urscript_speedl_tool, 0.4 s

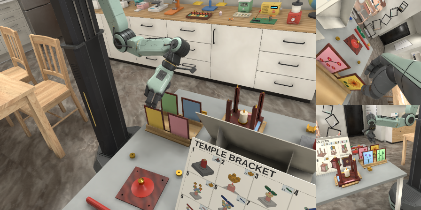R -78 630 874, -31 93 21, -55 0 -84, 34, tips 19 29 148, 31 82 150, 9 83 150, -14 48 80. Base. Camera 824, -7 60 80, 99 11 0

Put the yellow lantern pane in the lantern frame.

speedl(in_tool([0.002, 0.002, 0.042, 0.00, 0.00, 0.00]), a=5)
rq_move(186)
set_thumb([0.000, 0.003, 0.000])
set_index([0.000, -0.008, 0.000])
set_middle([0.000, -0.005, 0.000])
set_ring([0.000, 0.000, 0.000])
set_base([0.000, 0.000, 0.000])
